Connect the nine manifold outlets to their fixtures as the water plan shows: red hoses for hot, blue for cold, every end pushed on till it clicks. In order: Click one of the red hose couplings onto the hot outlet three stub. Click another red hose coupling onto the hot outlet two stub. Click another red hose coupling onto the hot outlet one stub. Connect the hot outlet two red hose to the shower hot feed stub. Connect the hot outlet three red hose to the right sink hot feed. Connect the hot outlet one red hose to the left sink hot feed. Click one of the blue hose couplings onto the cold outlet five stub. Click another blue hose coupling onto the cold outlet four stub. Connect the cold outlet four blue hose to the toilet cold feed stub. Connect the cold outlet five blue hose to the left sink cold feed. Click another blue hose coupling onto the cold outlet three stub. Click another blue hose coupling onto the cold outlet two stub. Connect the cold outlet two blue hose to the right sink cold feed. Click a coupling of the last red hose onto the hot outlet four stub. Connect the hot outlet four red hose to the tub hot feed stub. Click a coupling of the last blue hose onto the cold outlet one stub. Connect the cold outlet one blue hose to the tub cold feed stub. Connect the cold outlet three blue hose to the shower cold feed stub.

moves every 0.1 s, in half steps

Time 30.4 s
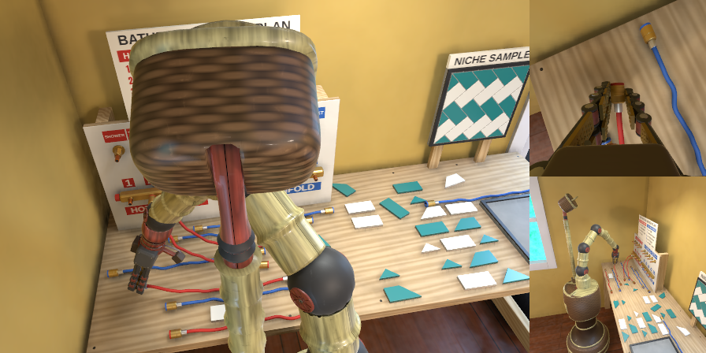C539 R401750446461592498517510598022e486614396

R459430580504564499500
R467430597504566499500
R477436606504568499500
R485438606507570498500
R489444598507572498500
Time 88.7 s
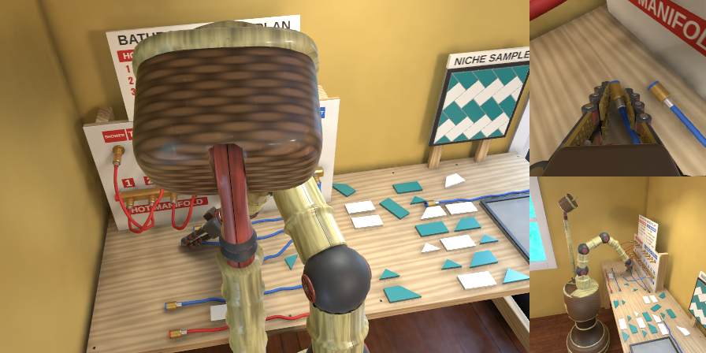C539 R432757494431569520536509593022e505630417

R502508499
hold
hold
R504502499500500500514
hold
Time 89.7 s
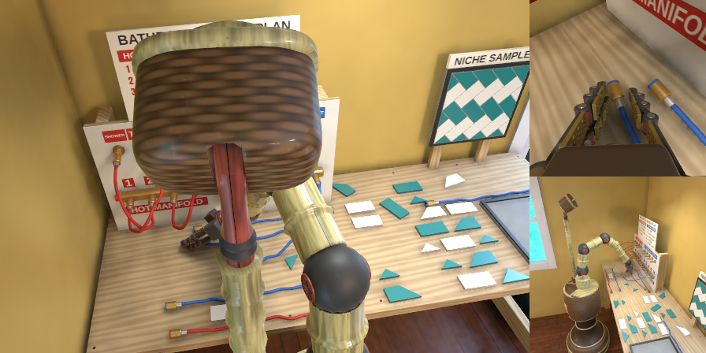C539 R432759495430569520536509593036e505631417

R526476488
R529464491494498490500
R517462498486496474500
R502470507481496460503
R493474513480496458503
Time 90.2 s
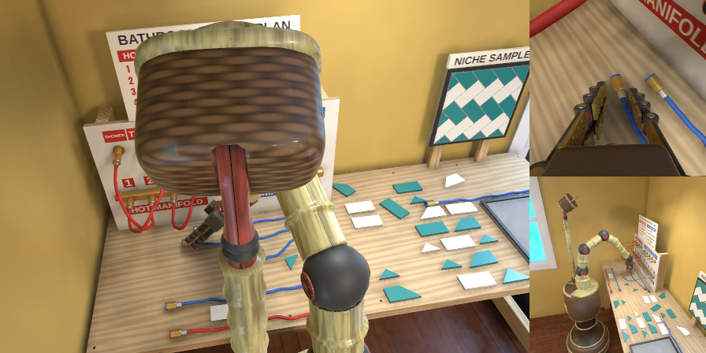C539 R436752493441580513535511593036e505623416

R493478513483496462503
R498484508487496472503
R501490502492498482500
R502494501
hold
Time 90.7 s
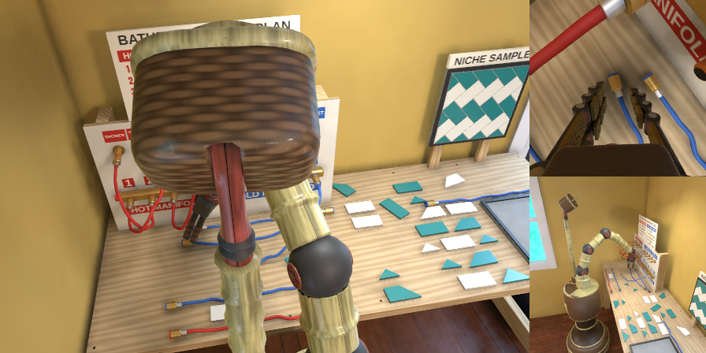C539 R435750495460592503536512593039e499621419

hold
hold
hold
R494504498504486499497
R488514499509470498500
R484520498511464499500
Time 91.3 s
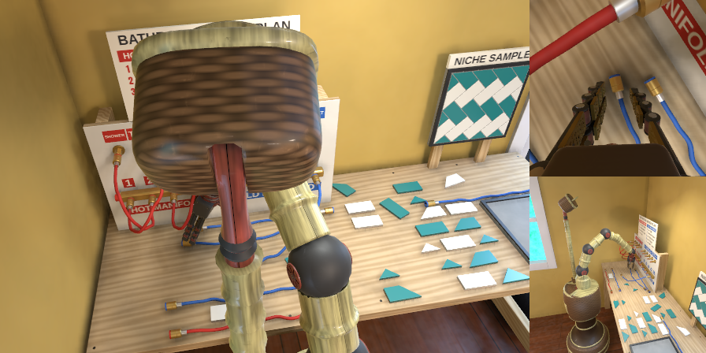C539 R434751495460592502527509596039e498622420

R485522500511468499500
R488520499508478500500
R490518499504486499500
R492516498
R494514498502498501500
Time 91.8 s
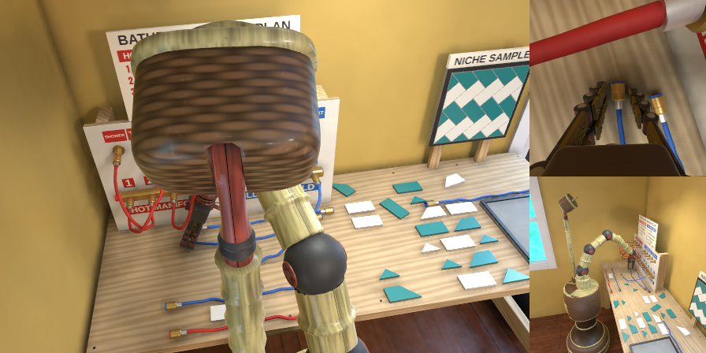C539 R430757496461592500509504600036e495627423

R498508499
R501502498502500501464
R501498498500500500500
hold
hold
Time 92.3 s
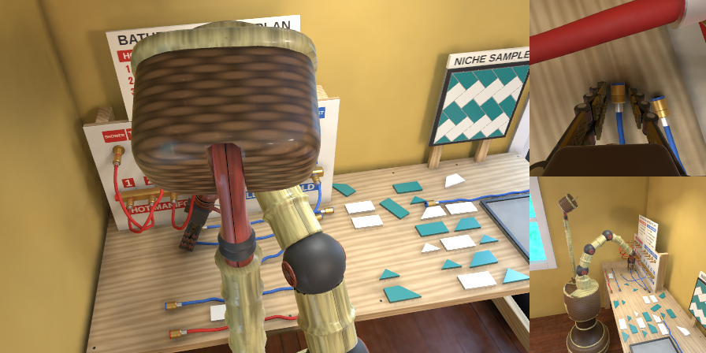C539 R429759495461592500509503600036e494627424

hold
hold
hold
hold
hold
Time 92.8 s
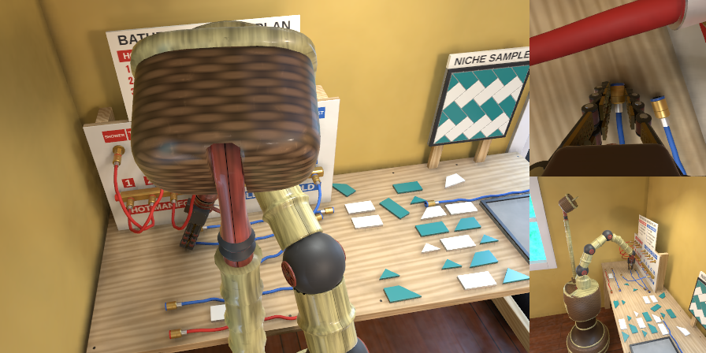C539 R429759495461592500509503600022e494627424

hold
R513476499500502500500
R522454502500506500500
R538424506501510502500
R550410505500514500500
R559392511500516500500
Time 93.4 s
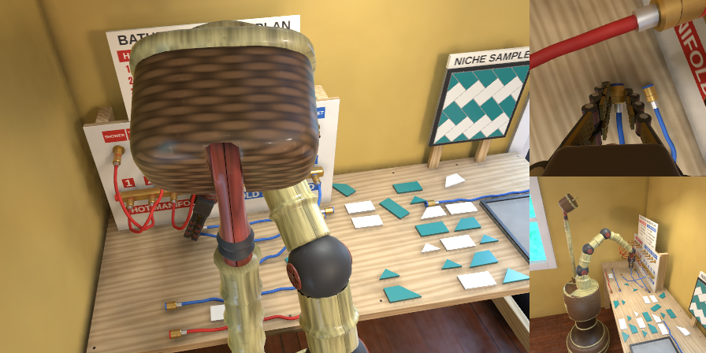C539 R434749496460592503514503599022e500620418

R561386514500518500500
R561382520500518500500
R559382521501520498500e536458466
R556378525501520498500e531462467
R552376524501520498500
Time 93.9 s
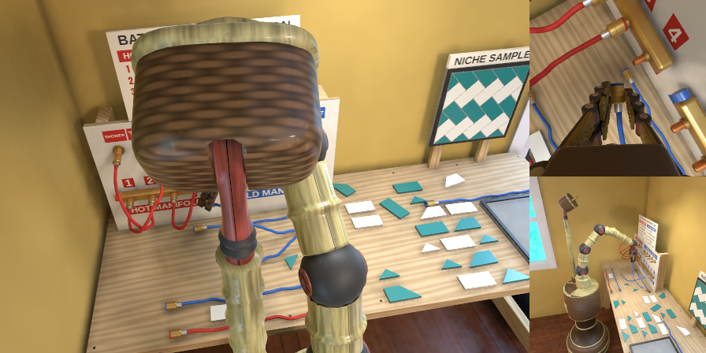C539 R449721500461592510530502595022e511607405

R544374522499522498500
R534370521501524498500
R518366517501524498500
R504368507501526498500
R483368494500528500500
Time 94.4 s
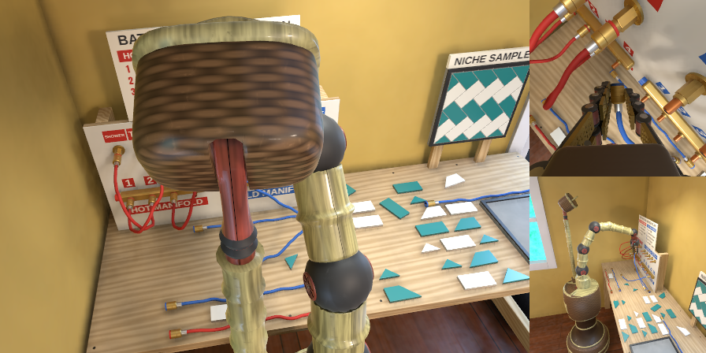C539 R457686505466592518550501587022e516601396

R462374480500530500500
R443386465500530500500
R430400453501528498500
R418416442502524501500
R413430436502522501500
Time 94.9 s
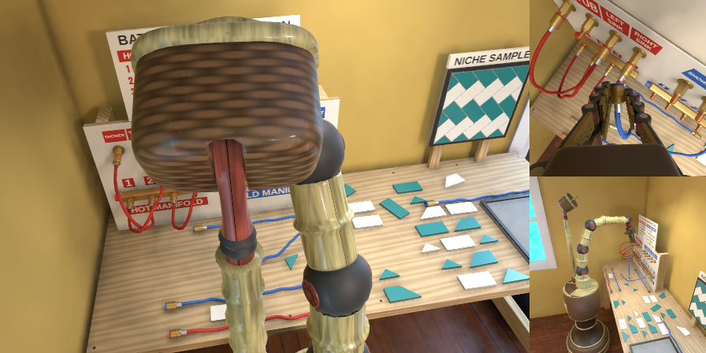C539 R442659496472592527570500571022e513597386

R423450439499518502500
R436466450499512502500
R457482466499506502500
R474492479
R490494489
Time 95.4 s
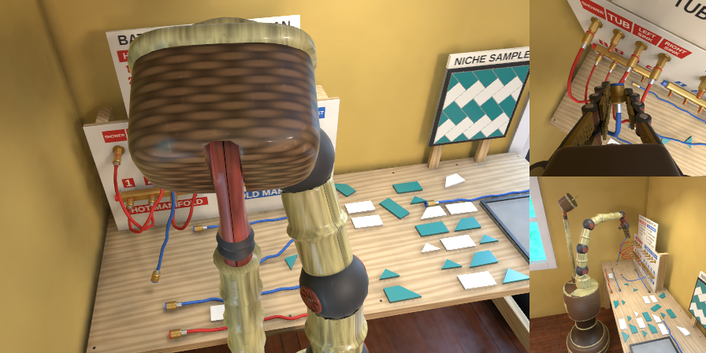C539 R426652485475592530577500564022e510597383

R499496496
hold
R502496499500502500500
hold
R503496497
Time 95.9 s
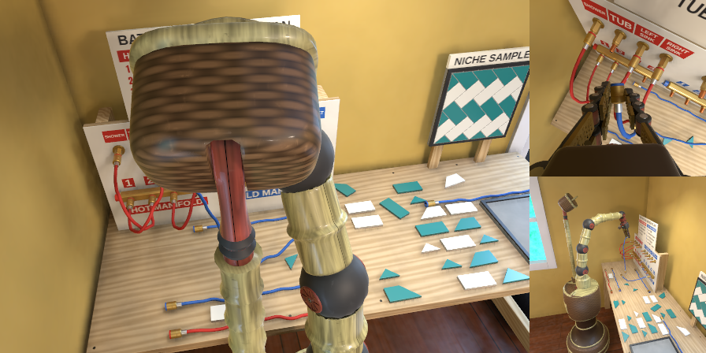C539 R426652485475592530577500564022e509597383

hold
hold
R504496499
hold
hold
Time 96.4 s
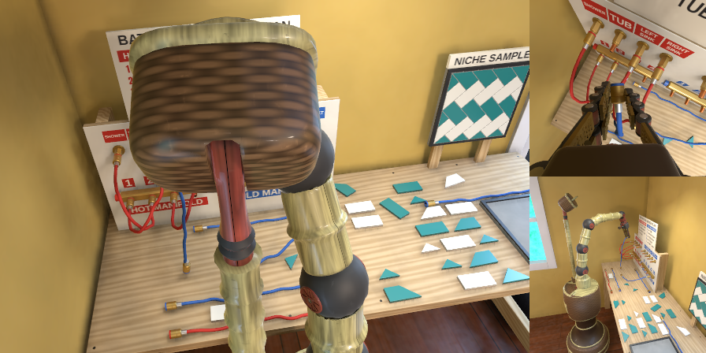C539 R426652485475592530577500563022e509597383

hold
hold
hold
hold
hold
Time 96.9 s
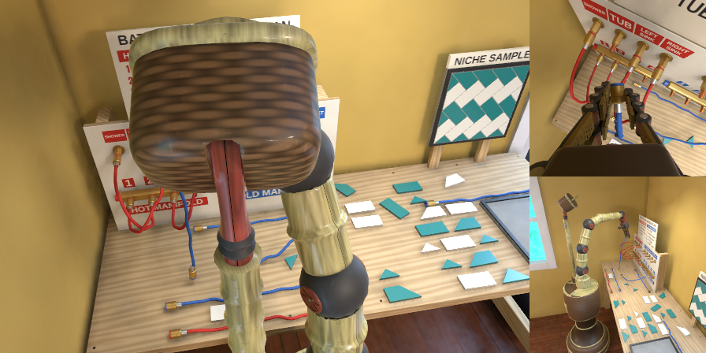C539 R426652485475592530577500563022e509597383

hold
hold
hold
hold
hold
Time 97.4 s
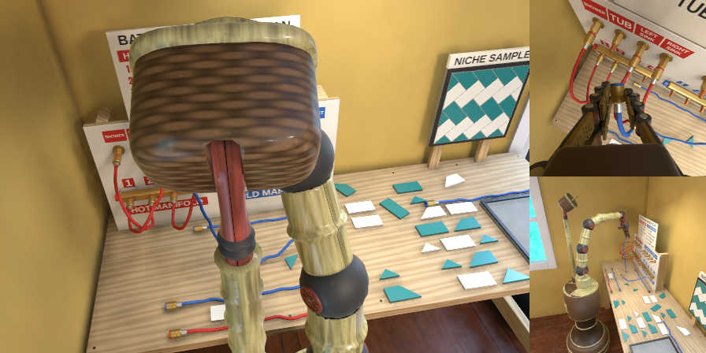C539 R426652485475592530577500564022e509597383

hold
hold
hold
R518512503
R533530507498502499500
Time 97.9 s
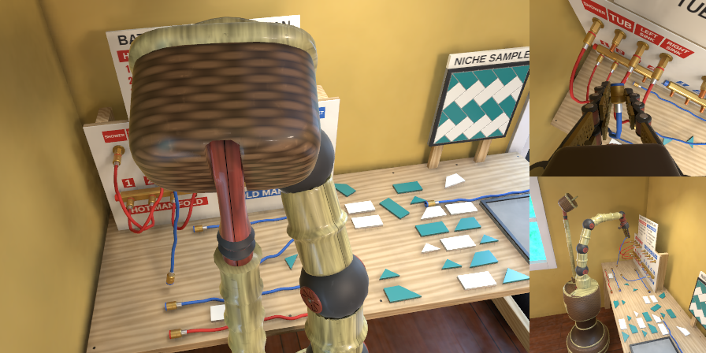C539 R427653485475592530577500563022e510597383

R557550511498504499500
R577560516500506500500
R594570518500508500500
R605572519500510500500
R608572522501510498500
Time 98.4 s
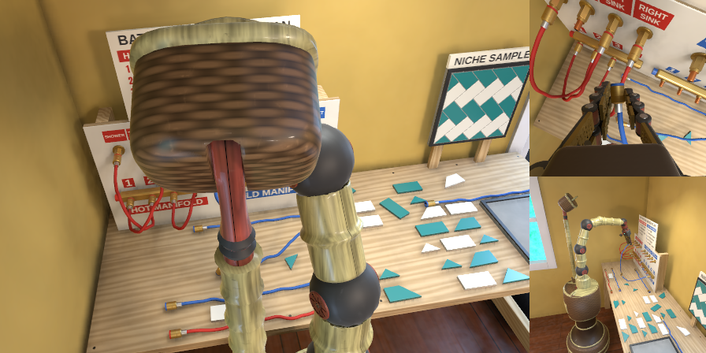C539 R446669489476592531581501559022e517596379

R609570526501510498500
R608568530501510498500
R609568534501512498500
R608568536501512498500
R606568538501512498500
